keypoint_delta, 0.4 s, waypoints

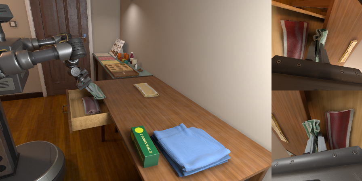R -310 533 1128, 53 82 23, -75 57 -33, 9. L -388 533 1310, 53 82 23, 75 -57 32, 11. Base. Camera 1353, 2 41 91, 100 -6 0

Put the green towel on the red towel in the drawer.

R484501495493507495500501498 L485502494492507497498500500 B500500500
